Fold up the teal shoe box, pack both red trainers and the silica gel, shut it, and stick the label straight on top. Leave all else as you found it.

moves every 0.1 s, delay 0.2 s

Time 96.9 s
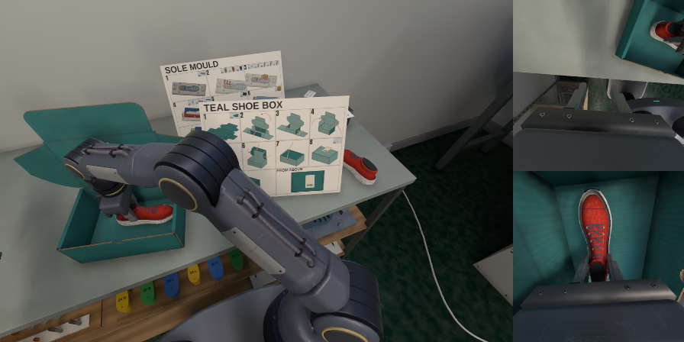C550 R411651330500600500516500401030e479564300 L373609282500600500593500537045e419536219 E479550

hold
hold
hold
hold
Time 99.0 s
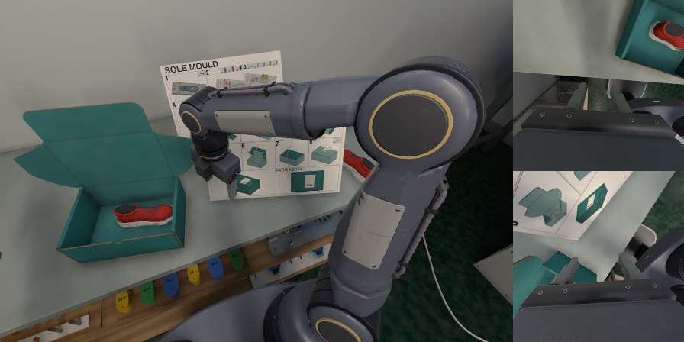C550 R486622338500600500585501448075e542535294 L373609282500600500593500537045e418536219 E479550

R565500520500480499500
R565501520500480500500
R564501519500481500500
R564500517500482499500
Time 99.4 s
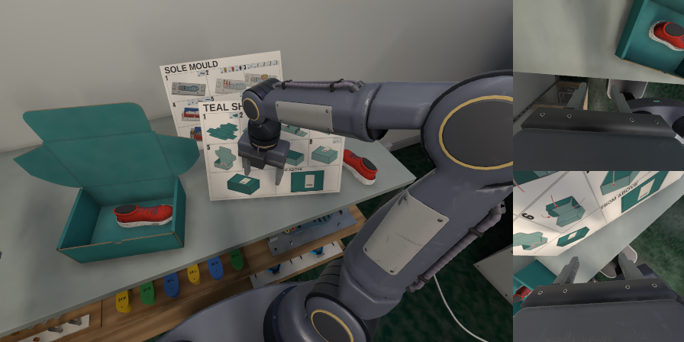C550 R509622345499600500596501471075e556535289 L373609282500600500593500537045e418536219 E479550

R564499516500483499500
R566498516500483499500
R564498516500483500500
R564499517500483500500
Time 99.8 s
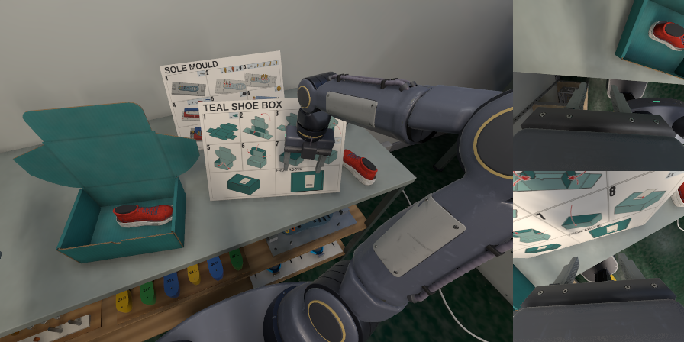C550 R536622353500600500600500495075e562536285 L373609282500600500593500537045e418536220 E479550

R564500518501483499500
R563502520501483499500
R563503523500483499500
R560505526500484499500
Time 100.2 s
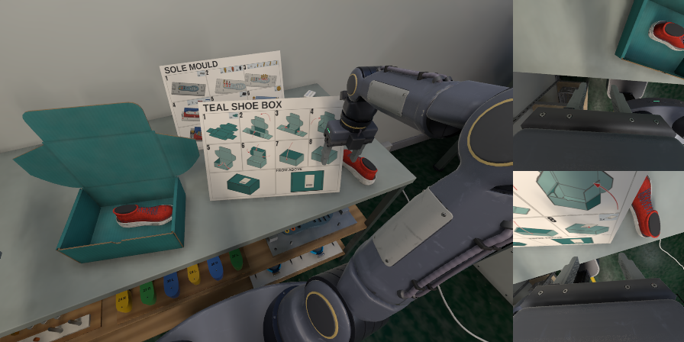C550 R566623362500600500597500522075e562536288 L373609282500600500593500537045e418536220 E479550

R555506526500485500500
R544505523501487500500
R532504517501491500500
R516502509501495499500
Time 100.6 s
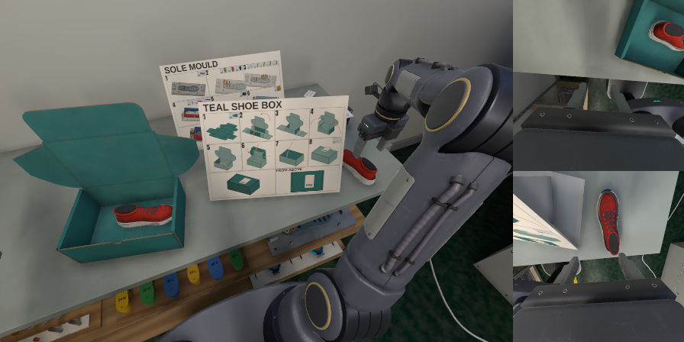C550 R586625372500600500591501541075e561541302 L373609282500600500593500537045e418536219 E479550

hold
hold
R499499499500500500500
hold
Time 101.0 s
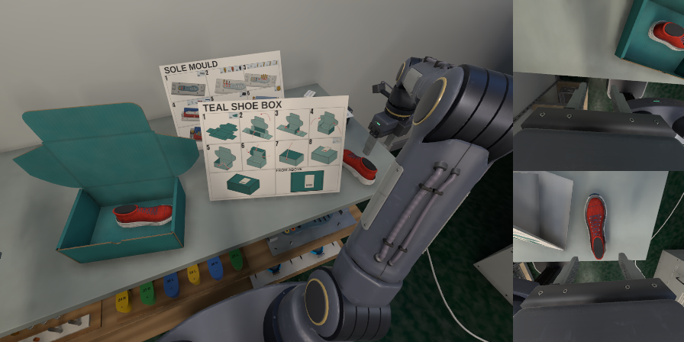C550 R589626374500600500590500544075e561542305 L373609282500600500593500537045e418536219 E479550

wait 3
R499499498
hold
R499499498
hold
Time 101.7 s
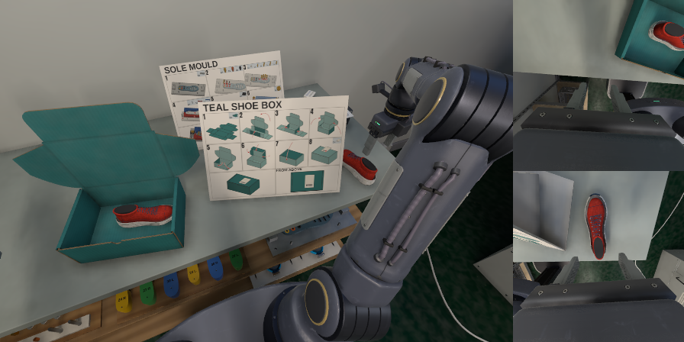C550 R589626374500600500590500544075e561542305 L373609282500600500593500537045e418536219 E479550

hold
hold
R499513502
R498527505500501500500
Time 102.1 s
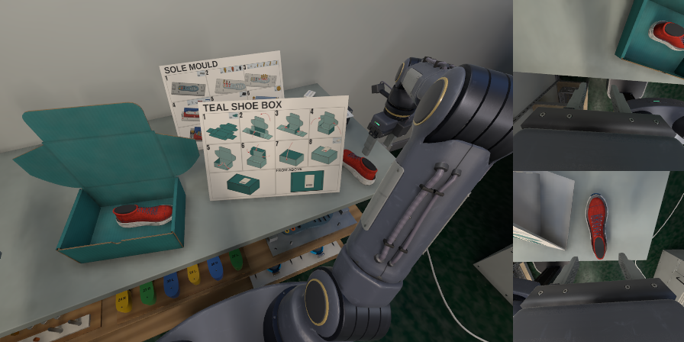C550 R589626374500600500590500544075e561542305 L373609282500600500593500537045e418536219 E479550

R498534506
R499533504
R500531501
R500530499
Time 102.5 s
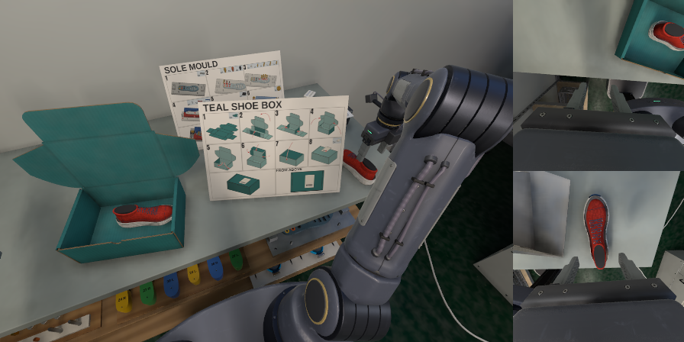C550 R588640376500600500590500543075e561546311 L373609282500600500593500537045e418536219 E479550

R500527499
R500524499
R500514499
R500505499
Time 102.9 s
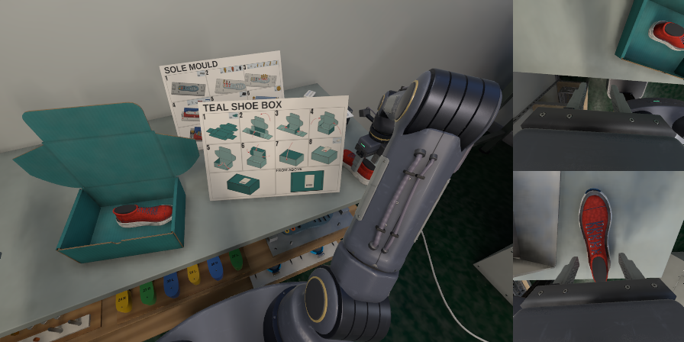C550 R588650376500600500590500543075e561549316 L373609282500600500593500537045e418536219 E479550

hold
R500499499500500500460
R500498499500500500460
R500499499500500500460
R500499499
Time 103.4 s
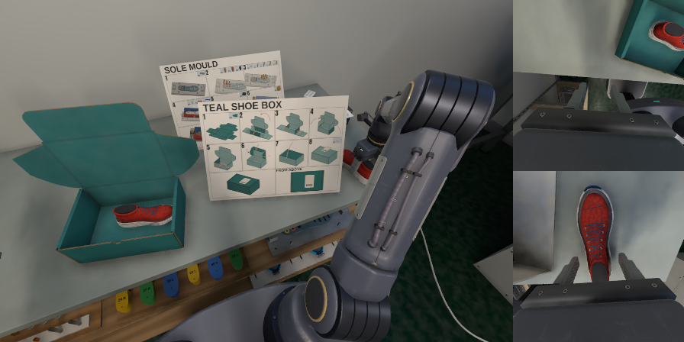C550 R588652376500600500590500543075e562549316 L373609282500600500593500537045e418536219 E479550

R500499499501500500460
hold
hold
hold
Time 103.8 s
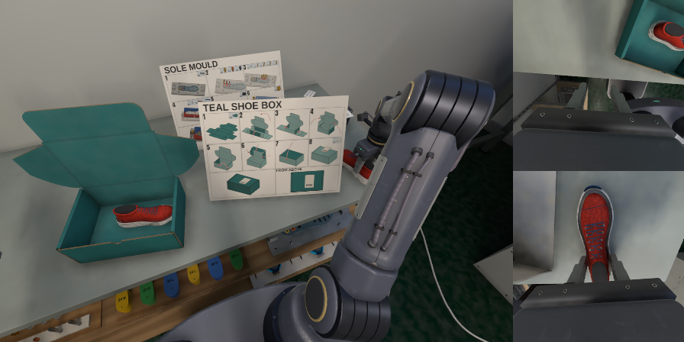C550 R588651376500600500590500543035e562549316 L373609282500600500593500537045e418536219 E479550

hold
hold
hold
R500499499500500500490
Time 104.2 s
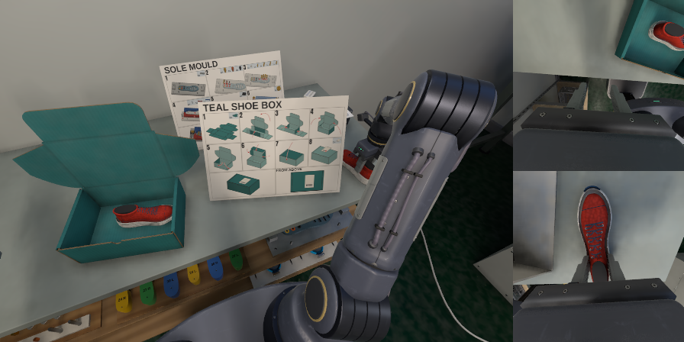C550 R588651376500600500590500543031e562549316 L373609282500600500593500537045e418536219 E479550

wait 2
R500485499
R500469499
R500454499
R500447497
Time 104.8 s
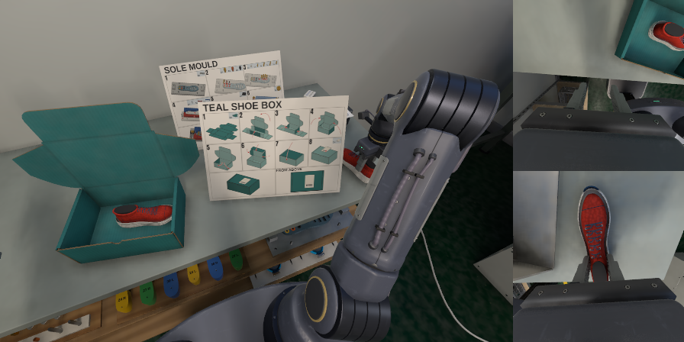C550 R588646376500600500590500543031e561547313 L373609282500600500593500537045e418536219 E479550

R501446487
R502451473
R499460457500499500500
R493470447499497500500
